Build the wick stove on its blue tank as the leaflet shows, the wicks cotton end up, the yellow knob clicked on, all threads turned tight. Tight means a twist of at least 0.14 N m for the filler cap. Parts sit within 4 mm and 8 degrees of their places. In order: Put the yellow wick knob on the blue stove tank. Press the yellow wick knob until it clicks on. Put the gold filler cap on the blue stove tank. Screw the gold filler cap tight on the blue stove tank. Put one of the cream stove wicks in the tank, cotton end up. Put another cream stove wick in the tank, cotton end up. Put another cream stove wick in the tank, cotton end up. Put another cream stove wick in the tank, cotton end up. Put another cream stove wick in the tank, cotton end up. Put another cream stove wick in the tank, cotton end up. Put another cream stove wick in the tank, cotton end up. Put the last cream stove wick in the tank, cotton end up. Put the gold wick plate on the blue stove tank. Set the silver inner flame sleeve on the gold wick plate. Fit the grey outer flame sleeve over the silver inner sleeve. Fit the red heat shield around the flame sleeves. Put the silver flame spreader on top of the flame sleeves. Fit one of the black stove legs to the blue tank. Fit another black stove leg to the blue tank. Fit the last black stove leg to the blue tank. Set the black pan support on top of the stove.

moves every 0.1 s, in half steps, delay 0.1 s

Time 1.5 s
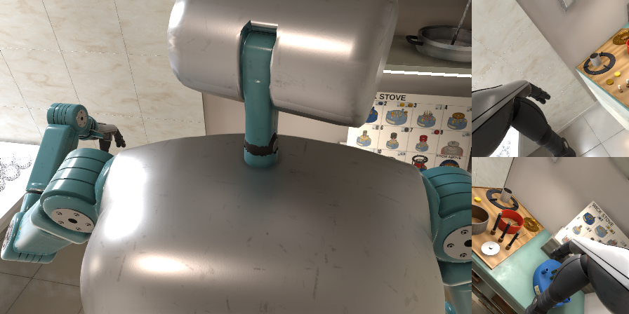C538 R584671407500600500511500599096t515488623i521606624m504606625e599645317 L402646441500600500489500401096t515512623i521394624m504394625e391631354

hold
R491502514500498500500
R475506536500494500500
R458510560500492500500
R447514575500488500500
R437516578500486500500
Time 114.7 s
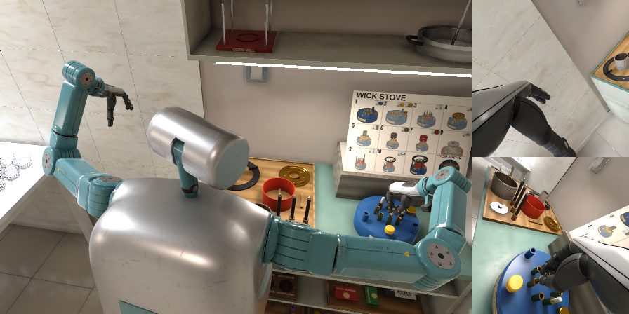C538 R622702433500600501445500584000t515537625i524551626m506551625e600659355 L390647500500600500468500405096t515512623i521394624m504394625e355658450

R502524501
hold
hold
hold
Rt500502499i500499500m500499500
R500498500t500498499i501507501m500505500
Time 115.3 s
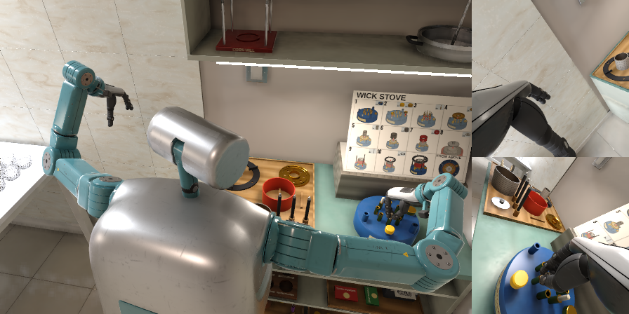C538 R622707433500600501445499584000t515537625i524551626m506551625e600661355 L390647500500600500468500405096t515512623i521394624m504394625e355658450

R500496500t500494500i501510500m500511501
R500494500t500492500i501511500m500512500
R500476500i499510499m500509500
R497458501t500497500i499506499
R487446506
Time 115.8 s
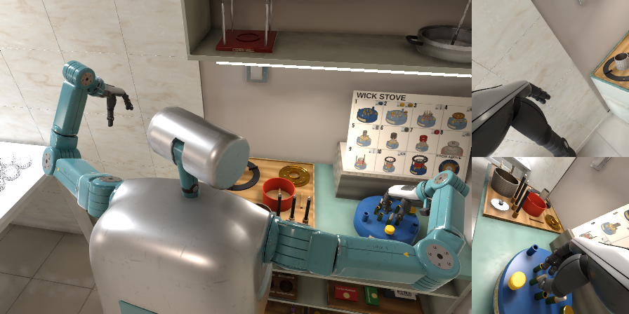C538 R622703433500600501445499584019t515530624i524563626m506563626e600660355 L390647500500600500468500405096t515512623i521394624m504394625e355658450

R472448514
R451464525
R429484535
R412498540
R401502542e500504506
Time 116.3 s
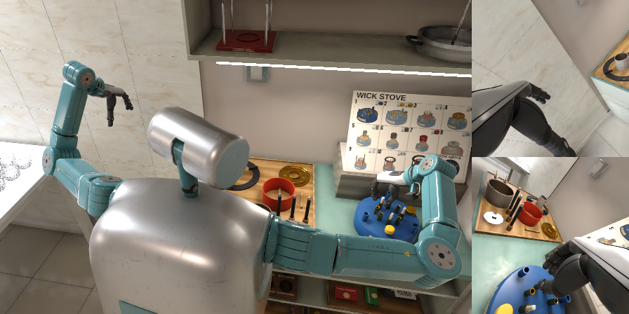C538 R610694439501600500445500584020t515529624i524564625m506564625e600658355 L390647500500600500468500405096t515512623i521394624m504394625e355658450

R395502542e500506513
R391502541e499512521
R392502537
R391500534
R392502533
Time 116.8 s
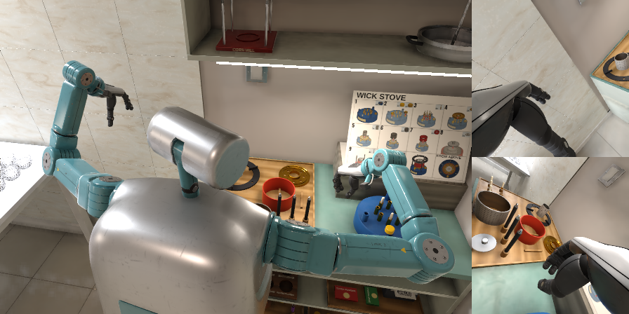C538 R581694449501600500445500584020t515529624i524564625m506564625e600661360 L390647500500600500468500405096t515512623i521394624m504394625e355658449

R390502530
R389504527
R390504526
R388506523
R387506520
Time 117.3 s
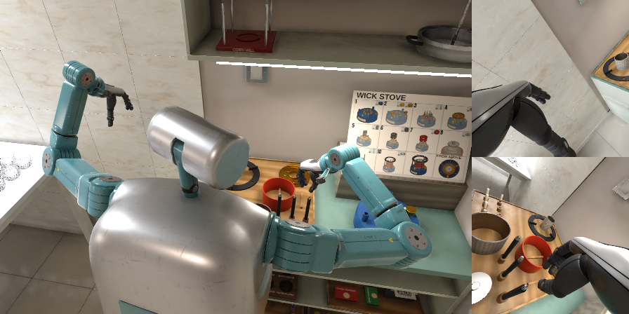C538 R552695457500600500445500584020t515529624i524564625m506564625e597669374 L390647500500600500468500405096t515512623i521394624m504394625e355658449

R388508519
R389510517e463520576
R388512512499498502500
R387514510
R387516510500500500500
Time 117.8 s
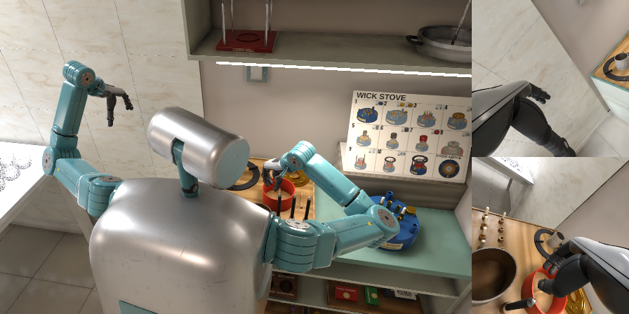C538 R521698461500600500445500583020t515529624i524564625m506564625e587675395 L390647500500600500468500405096t515512623i521394624m504394625e355658450

R387516508
R389518504
R387522502
R389524498
R389526496
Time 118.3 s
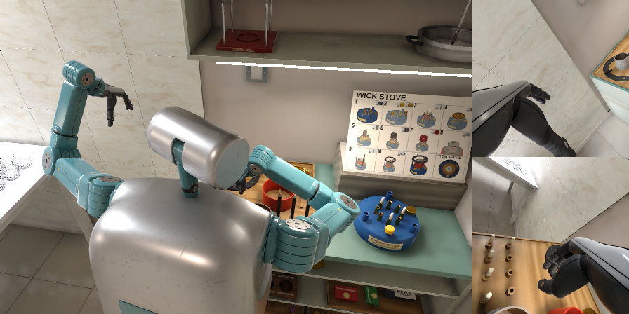C538 R491703462501600500445501584020t515529624i524564625m506564625e569681413 L390647500500600500468500405096t515512623i521394624m504394625e355658450

R391530492
R396534490
R415538490
R439536492
R468522493
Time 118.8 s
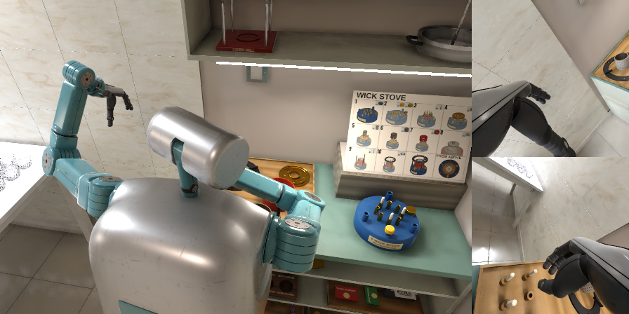C538 R465712459501600500445501584020t515529624i524564625m506564625e547687422 L390647500500600500468500405096t515512623i521394624m504394625e355658450

hold
R498500499
hold
R500502500t500503500i500497500m500497500
R501514503t500505500i500495500m500495500
R501524504499500502500t500505500i500495500m500495500
